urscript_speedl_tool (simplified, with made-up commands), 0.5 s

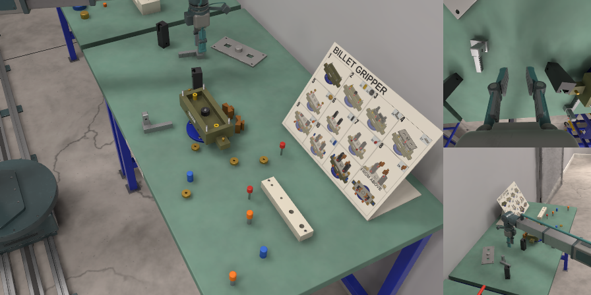R -70 911 1344, 0 100 0, 36 0 -93, 31. Base. Camera 1027, 0 73 69, 100 0 0

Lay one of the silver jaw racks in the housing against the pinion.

speedl(in_tool([0.037, -0.134, 0.050, 0.01, 0.00, 0.22]), a=5)
rq_move(172)
set_base([0.000, 0.000, 0.000])
